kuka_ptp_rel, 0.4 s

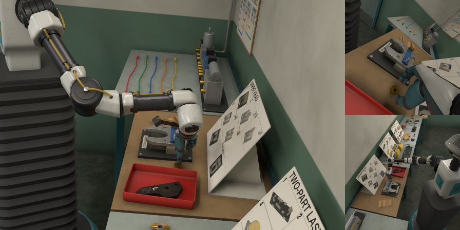R joints 16 52 70 85 -85 -79, 407 -497 53, 0 0 -100, 46 89 0, 38, tips 15 21 124, 24 73 126, 6 73 125, -10 40 66, -21 39 59. Torso joints 435. Base. Camera -197 -1526 764, 43 80 -42, 89 -44 9

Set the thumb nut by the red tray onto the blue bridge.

PTP_REL {A1 1.66, A2 -3.20, A3 -5.25, A4 -3.35, A5 0.49, A6 -3.45}
GRIP(38.3)
SET_thumb({thumb_x 0.0, thumb_y -1.8, thumb_z 0.0})
